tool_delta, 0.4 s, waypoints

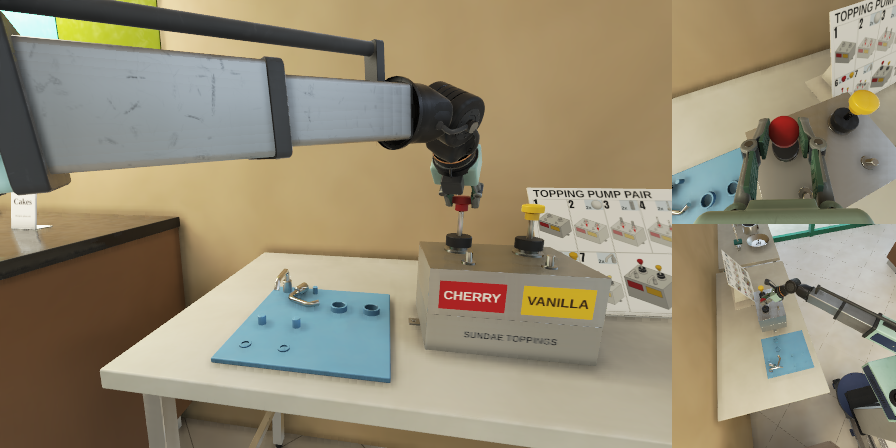R 248 65 609, 41 59 70, 86 0 -51, 35. Base. Camera 1100, 0 19 98, 100 -1 0

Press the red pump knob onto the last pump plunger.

R492500506501500499490 B499500500
